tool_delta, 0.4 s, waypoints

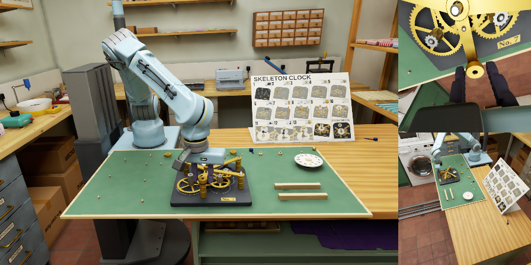R -23 390 628, 0 100 0, 97 0 -23, 32. Base. Camera 482, -2 38 93, 100 5 0

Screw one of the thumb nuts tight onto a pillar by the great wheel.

R492506500500501428489 B500500500
